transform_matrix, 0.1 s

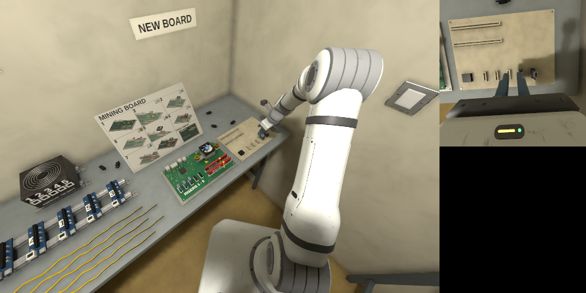R 639 65 71, 19 25 -95, 78 -62 0, 17. Base. Head 11 51. Camera -1 165 694, 62 12 -78, 20 -98 0
matrix: 0.593 0.782 0.193 0.639 0.741 -0.624 0.248 0.065 0.314 -0.004 -0.949 0.071; gripper: 0.017
base: 0.000 0.000 0.000
head: 0.199 0.887

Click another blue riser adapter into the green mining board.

matrix: 0.593 0.780 0.197 0.655 0.741 -0.625 0.245 0.051 0.314 0.001 -0.949 0.061
